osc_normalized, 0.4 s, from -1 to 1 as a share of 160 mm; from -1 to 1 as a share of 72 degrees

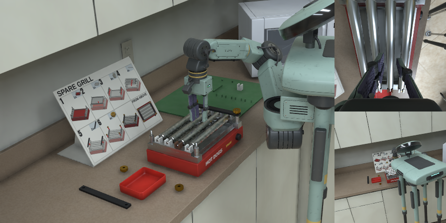R 522 -14 148, 1 0 -100, -97 26 -1, 29. Base. Camera 32 1466 894, 35 -84 -42, -93 -35 -7

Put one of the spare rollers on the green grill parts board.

[-0.004, -0.011, -0.042, 0.001, 0.001, -0.005, 0.51, 0.000, 0.000, 0.000]
